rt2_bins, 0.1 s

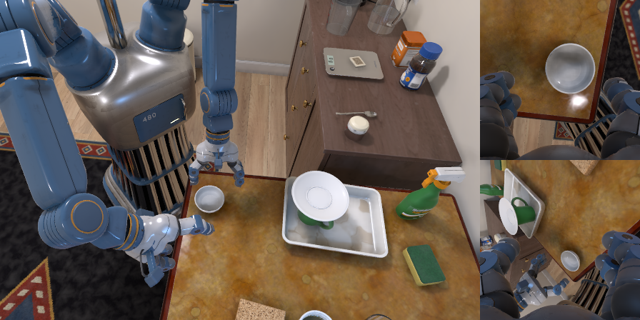R 641 -216 974, 29 58 -76, -26 -71 -65, 87, tips 0 -55 116, 15 54 118, -16 54 117. L 501 -25 848, 30 -27 -91, -56 -82 6, 95, tips 0 60 116, 15 -58 118, -15 -58 118. Camera 861 -306 1568, -41 42 -81, 65 76 6

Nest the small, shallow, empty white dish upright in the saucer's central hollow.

0 128 128 128 128 128 128 61 128 128 128 128 128 128 128 128 128 126 125 124 131 126 124 42 128 128 128 128 128 128 128 128 128
